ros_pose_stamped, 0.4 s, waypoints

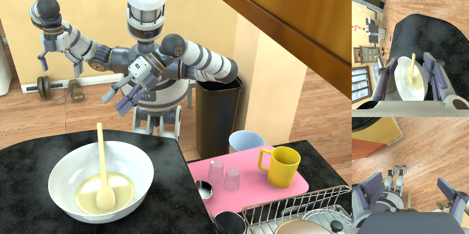R 344 -221 267, 0 0 -100, 0 -100 0, 120. L 553 64 311, 50 -63 -60, -55 31 -78, 62. Camera 1294 408 830, -79 -18 -58, -22 98 0
right_pose: {position: {x: 0.3444, y: -0.2205, z: 0.2673}, orientation: {x: -1.000, y: 0.001, z: 0.000, w: 0.000}}
right_gripper: {position: 0.1199}
left_pose: {position: {x: 0.5529, y: 0.0642, z: 0.3109}, orientation: {x: -0.395, y: 0.803, z: -0.437, w: 0.094}}
left_gripper: {position: 0.0620}

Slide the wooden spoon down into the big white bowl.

right_pose: {position: {x: 0.3447, y: -0.2204, z: 0.2671}, orientation: {x: -1.000, y: 0.000, z: 0.000, w: 0.000}}
right_gripper: {position: 0.1200}
left_pose: {position: {x: 0.5471, y: 0.0629, z: 0.3169}, orientation: {x: -0.397, y: 0.804, z: -0.433, w: 0.094}}
left_gripper: {position: 0.0630}
